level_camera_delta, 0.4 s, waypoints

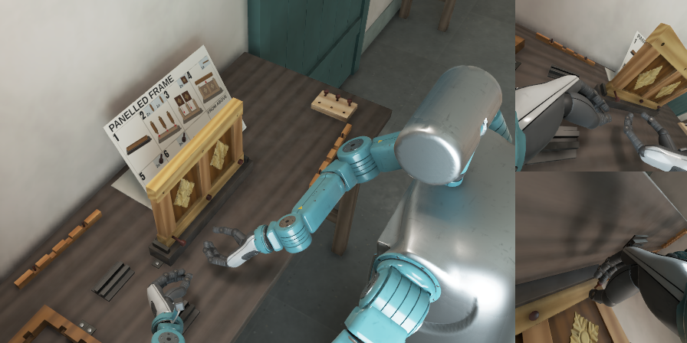R -108 1162 792, -76 15 63, -45 58 -68, 23, tips 15 28 124, 24 66 125, 7 67 125. L -170 1152 678, 51 31 80, 86 -21 -47, 4, tips 16 -37 125, 21 -56 125, 4 -56 125. Base. Camera 1239, 0 76 65, 100 0 0

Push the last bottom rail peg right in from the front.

R565482578475522490499t500500500i500500500m500500500 L542508575498501500501t500500500i500500501m500500500 B500500500
